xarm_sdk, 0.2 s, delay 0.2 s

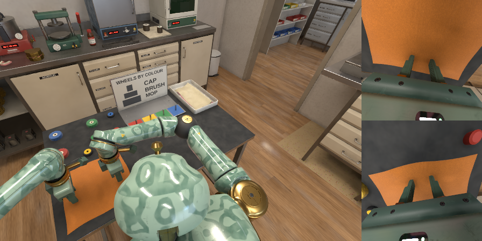R 525 34 13, 0 0 -100, -100 0 0, 38. L 533 203 13, 0 1 -100, -100 1 0, 39. Base. Camera 63 47 691, 60 -42 -68, -55 -83 2
right.set_servo_cartesian([525.5, 34.2, 13.4, -180.0, 0.2, -90.1])
right.set_gripper_position(296)
left.set_servo_cartesian([532.9, 202.6, 13.4, -179.9, 0.5, -90.7])
left.set_gripper_position(299)
base.move(0.0, 0.0, 0.0)

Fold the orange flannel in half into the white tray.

right.set_servo_cartesian([526.0, 34.3, 9.8, -179.9, 0.0, -90.0])
right.set_gripper_position(263)
left.set_servo_cartesian([534.2, 202.9, 10.3, -180.0, 0.5, -90.6])
left.set_gripper_position(269)
base.move(0.1, 0.0, 0.0)
